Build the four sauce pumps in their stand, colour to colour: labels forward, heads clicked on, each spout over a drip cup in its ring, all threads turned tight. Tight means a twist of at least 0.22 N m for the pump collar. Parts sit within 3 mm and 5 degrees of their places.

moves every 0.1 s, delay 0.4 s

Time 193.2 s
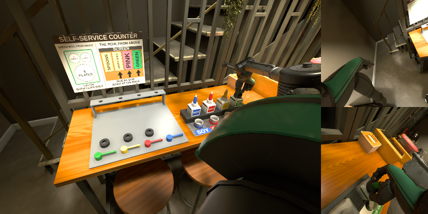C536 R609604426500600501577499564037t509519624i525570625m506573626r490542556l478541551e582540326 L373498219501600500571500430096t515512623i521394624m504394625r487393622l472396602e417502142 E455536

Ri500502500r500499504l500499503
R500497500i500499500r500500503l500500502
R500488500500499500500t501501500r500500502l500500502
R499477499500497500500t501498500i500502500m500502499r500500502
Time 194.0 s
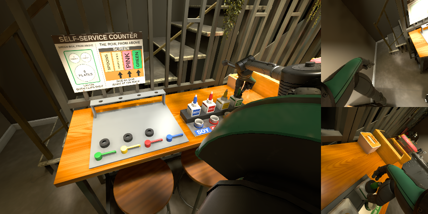C536 R608600427500600501576499565048t514515624i524578625m506578626r490540563l478539557e582539326 L373498219501600500571500430096t515512623i521394624m504394625r487393622l472396602e417502142 E455536

R468486462499489500500r500500501l500500501
R464501459499489501500e520485463
R460511461499489501500
R458515464499488501500
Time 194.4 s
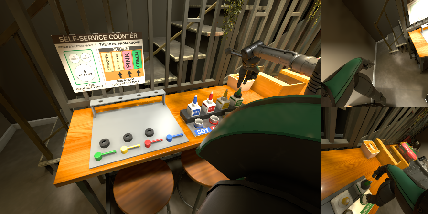C536 R603584420501600502567498574052t515513624i524580625m506580625r490540565l479539559e590532317 L373498219500600500571500430096t515512623i521394624m504394625r487393622l472396602e417502142 E455536

R455516469499488501500
R452516472499489501500
R450517476499489501500
R450517479499489501500
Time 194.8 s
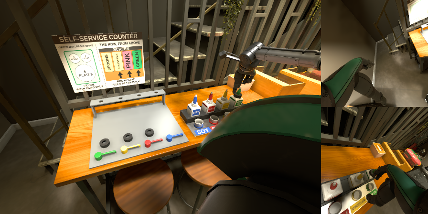C536 R587584404501600502554498584052t515513624i524580625m506580625r490540566l479539560e599524302 L373498219501600500571500430096t515512623i521394624m504394625r487393622l472396602e417502142 E455536

R449516481499488501500
R449516483499488500500
R448516484499489500500
R448515486500489500500e494512519
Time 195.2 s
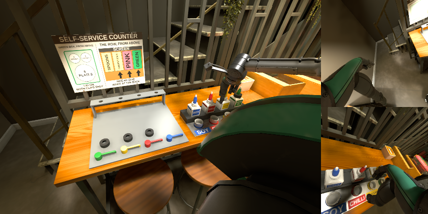C536 R564591391500600502537498593052t515513624i524580625m506580625r490540566l479539560e600522297 L373498219500600500571500430096t515512623i521394624m504394625r487393622l472396602e417502142 E455536

R447515487500489501500
R447515488500489501500
R447515489500489500500
R447514489500489500500
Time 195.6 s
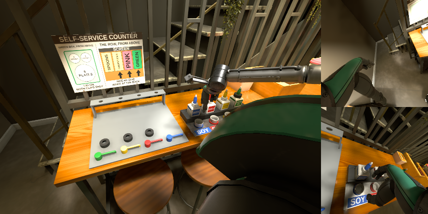C536 R545597384500600501523499597052t515513624i524580625m506580625r490540566l479539560e598523301 L373498219500600500571500430096t515512623i521394624m504394625r487393622l472396602e417502142 E455536

R448515489500489500500
R448516489500488500500
R447516489500488501500
R449516490500489500500
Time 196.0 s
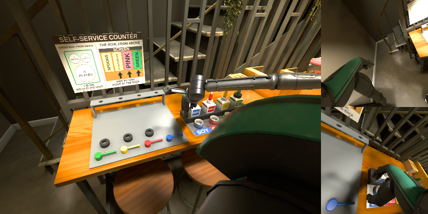C536 R522604379500600501506499600052t515513624i524580625m506580625r490540566l479539560e593529312 L373498219500600500571500430096t515512623i521394624m504394625r487393622l472396602e416502142 E455536

R451517490500490500500
R457516491500491500500
R469514493500494501500
R482510496500497501500
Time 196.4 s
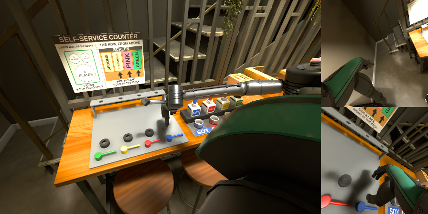C536 R500611374500600501489499599052t515513624i524580625m506580625r490540566l479539560e584538324 L373498219500600500571500430096t515512623i521394624m504394625r487393622l472396602e417502142 E455536

R493505498
hold
hold
hold
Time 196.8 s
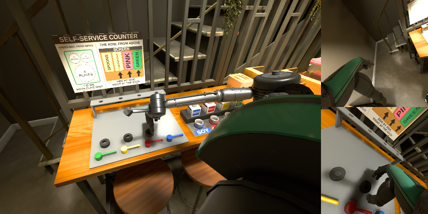C536 R484617371500600501478499598052t515513624i524580625m506580625r490540566l479539560e572547332 L373499219501600500571500430096t515512623i521394624m504394625r487393622l472396602e417502142 E455536

R500506500500499500500
R500512499499499500500
R500514499499499500500
R500512500t500503501i500497500m500497500
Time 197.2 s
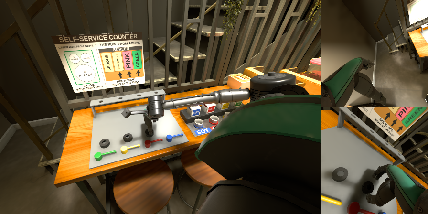C536 R482618371499600501478499597052t515513624i524580625m506580625r490540566l479539560e571548333 L373498219500600500571500430096t515512623i521394624m504394625r487393622l472396602e416502142 E455536

R500511500t500505501i500495500m500495500
R500509500m500495500
Rt500505500i500495500m500495500
R500501500t500505500i500495500m500495500
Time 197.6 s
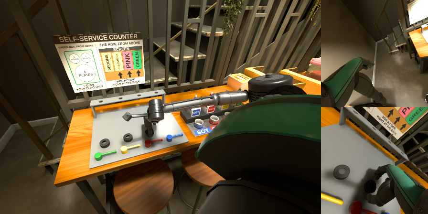C536 R482623370499600500476500597052t515513624i524580625m506580625r490540566l479539560e570549333 L373498219501600500571500430096t515512623i521394624m504394625r487393622l472396602e417502142 E455536

Rt500505500m500495500
Rt500501500i500496500m500498500
Rt500502499i499500500
Rt500508499i499498500m500497499r500500499l500500499
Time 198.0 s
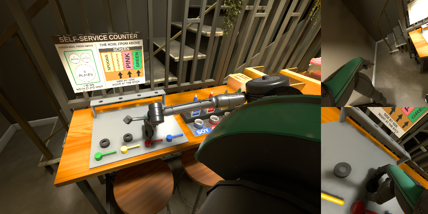C536 R482626370499600500476500597040t515519625i524574625m506574625r490540566l479539560e569551333 L373498219501600500571500430096t515512623i521394624m504394625r487393622l472396602e417502142 E455536

R501499500t501514497i499496499m500494498r500500497l501500497
R502496500t501516497i500493499m500493498
R504492501500499500500t501514497m500492498r500500497l501501497
R514487503500498500500t501514497i499492498m499491497r500500497l501500497
R526483505500496500500r500500497l500500498
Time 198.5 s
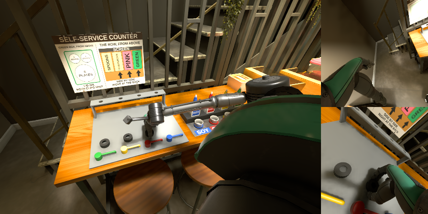C536 R482626370499600500476500597036t515521625i523572625m506572626r490540565l479539559e570550333 L373498219501600500571500430096t515512623i521394624m504394625r487393622l472396602e417502142 E455536

R539480507500495500500r500500497l500500498
R546479508500495500500
R550479508499495500500t500515497i500494499r500501497l500501498e535470468
R550480509499494500500
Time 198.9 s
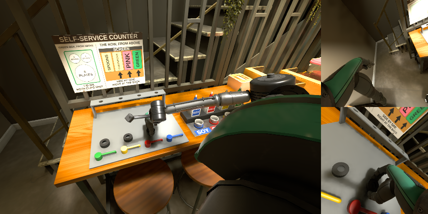C536 R485623371499600500475500597034t515522624i524571625m507572626r490540562l479539556e573548332 L373498219501600500571500430096t515512623i521394624m504394625r487393622l472396602e417502142 E455536

R550481509500494500500
R550481509500494500500r499501499l500501499
R550481510500494500500
R550482511500495500500e512478470
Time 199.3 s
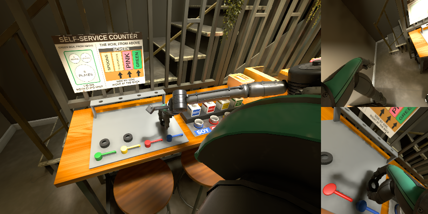C536 R504614374500600500468500595034t515521624i523570625m506571625r490540559l479540553e587536321 L373498219501600500571500430096t515512623i521394624m504394625r487393622l472396602e416502142 E455536

R550482512500495500500m500492498r500501499l500501499e509482473
R550482513499494500500e507488477
R550481515499494499500e507497481
R548481517500494499500
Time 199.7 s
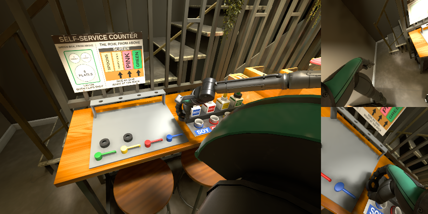C536 R525606379499600500459499591034t515521624i524571625m506571625r490541557l478541552e596524306 L373498219501600500571500430096t515512623i521394624m504394625r487393622l472396602e417502142 E455536

R547482519500494500500
R545482522500494500500
R543482527500494500500
R540483531500493499500
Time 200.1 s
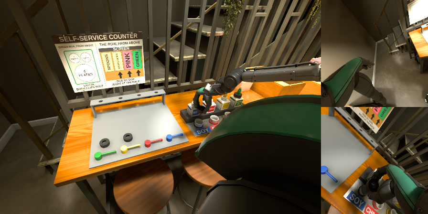C536 R547598385499600500452500588034t515521624i524571625m506571625r490542556l478542551e600519296 L373498219501600500571500430096t515512623i521394624m504394625r487393622l472396602e417502142 E455536

R536484536500494499500
R533485540500494499500
R530489541500495499500
R527494538500496500500
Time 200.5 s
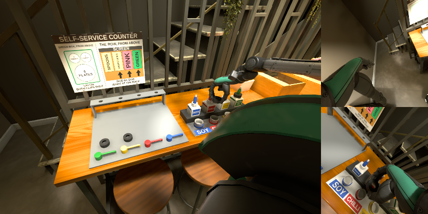C536 R566590394499600500445499584034t515521624i524571625m506571625r490542556l478542551e601525296 L373498219501600500571500430096t515512623i521394624m504394625r487393622l472396602e417502142 E455536

R519503526501497500500
R511509514501498499500
R506507506
hold
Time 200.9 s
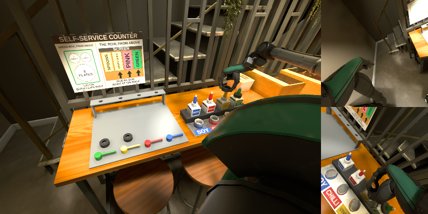C536 R581584411499600500438499578034t515521624i524571625m506571625r490542556l478542551e595532310 L373498219501600500571500430096t515512623i521394624m504394625r487393622l472396602e417502142 E455536

hold
hold
hold
hold
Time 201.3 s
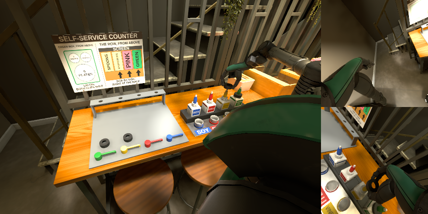C536 R586586418499600500435499576034t515521624i524571625m506571625r490542556l478542551e587536320 L373498219501600500571500430096t515512623i521394624m504394625r487393622l472396602e417502142 E455536

hold
R500501501
hold
R500500500
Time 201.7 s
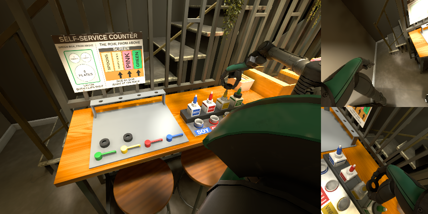C536 R586586418499600501435499576034t515521624i524571625m506571625r490542556l478542551e587536321 L373498219501600500571500430096t515512623i521394624m504394625r487393622l472396602e417502142 E455536

hold
hold
R500506500
R500514500500500501500
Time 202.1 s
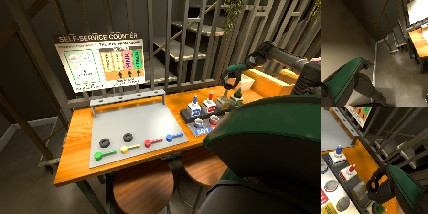C536 R586586419500600501435499576034t515521624i524571625m506571625r490542556l478542551e587536321 L373498219501600500571500430096t515512623i521394624m504394625r487393622l472396602e417502142 E455536

R500522500
R500525500
R500524500t502515497i499493499r500501500
R500520500
R500514500
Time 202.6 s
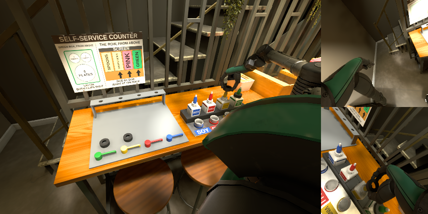C536 R586590419499600501435499576034t515521624i524571625m506571625r490542556l478542551e587537321 L373498219501600500571500430096t515512623i521394624m504394625r487393622l472396602e417502142 E455536

R500510500500503500500
R500505500499515499500
R500501500500528499500
R501500500501534499500
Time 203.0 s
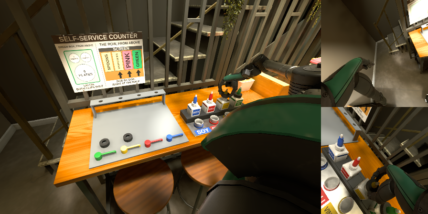C536 R586600419499600501435499576034t515521624i524571625m506571625r490543556l478542551e586538322 L373498219501600500571500430096t515512623i521394624m504394625r487393622l472396602e417502142 E455536

R501500500501534500500
R500500501500533500500
R499500501500534500500
R499501500500534500500
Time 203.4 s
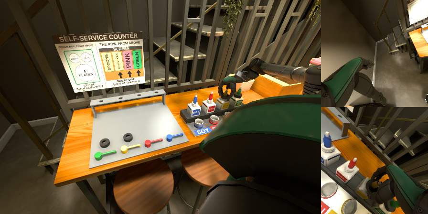C536 R587602419500600500459500591034t516521624i524570625m506571625r490543556l478542551e590536318 L373498219501600500571500430096t515512623i521394624m504394625r487393622l472396602e417502142 E455536

R500501500501534500500
R500500501501538500500e494502509
R500500501501546500500
R501500501501552500500
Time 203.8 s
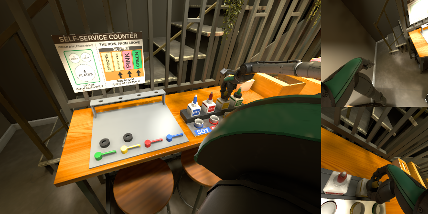C536 R586602419500600500513500599034t515521624i524570625m506571625r490543556l478542551e591526314 L373498219500600500571500430096t515512623i521394624m504394625r487393622l472396602e417502142 E455536

R502500501501555499500
R501500501500553499500t500509499i499496499m500496499
R500500501500546500500t500502500i500499500m500499500
R500501499500529500500t501499500i500501500m500501500
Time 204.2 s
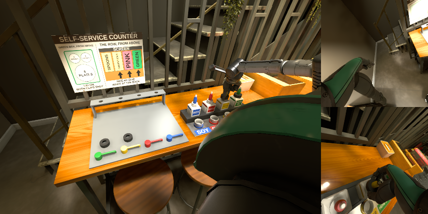C536 R586602419500600501562499578034t515521624i524570625m506571625r490543556l478542551e589528318 L373498219500600500571500430096t515512623i521394624m504394625r487393622l472396602e417502142 E455536

R500501499500499500500t501499500i500502500m500501500
R501500499499472500500t501499500i500503500m500502500
R501499499499455500500t501498500i500503500m500503500
R500499498499448500500t500495500i500506500m500505500r500499502l500499502e526463473
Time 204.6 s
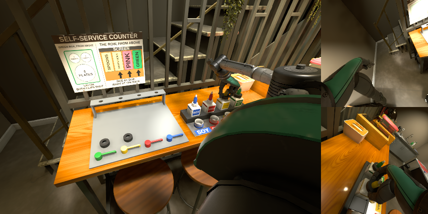C536 R587602419500600501598499520036t514520625i524570626m506572626r490543556l478542551e579542328 L373498219501600500571500430096t515512623i521394624m504394625r487393622l472396602e417502142 E455536

R499500498499447501500r500497504l500499503
R499501499499449502500r500498506l501498506
R500500500499456501500t500501500r500499503l501499504
R501499501500463501500r500500502l500500503
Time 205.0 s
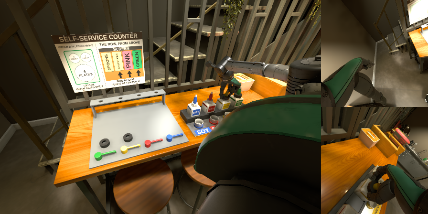C536 R587602419501600501574499567044t516516625i524575626m506576626r490543557l478542551e586531321 L373498219501600500571500430096t515512623i521394624m504394625r487393622l472396602e416502142 E455536

R501498501501466501500r500500502l500500502
R501498501501466501500
R501499500500466501500r500500502e503523501
R500500500500466500500r500500502l500500501
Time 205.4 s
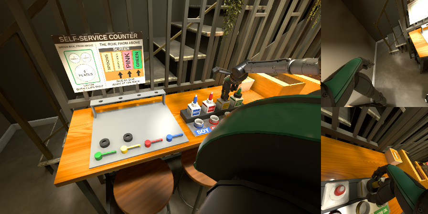C536 R586602418500600500524500597048t515515625i524578626m506578626r490540562l478540556e590526316 L373498219501600500571500430096t515512623i521394624m504394625r487393622l472396602e417502142 E455536

R498501500500465500500t500506500i500495500m500494500r500500502l501499502
R499501500499465500500r500500502
R499499501500480500500i500494500m500494500
R499499501501507500500t499505500i500494500m500494500
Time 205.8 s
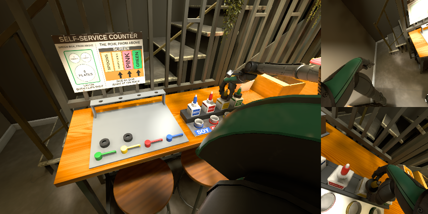C536 R587602419499600500475500597047t515515625i524578626m506578626r490540564l478540558e592531315 L373498219501600500571500430096t515512623i521394624m504394625r487393622l472396602e417502142 E455536

R501500499500527500500t499500500i500494500m500499500
R501499498500534500500t500504499i499498499m500498499
R500499499501535499500t502511498i499497499m500497498r500500498l500500498
R500499501501534499500t503516497i499495499m500494498r500500497
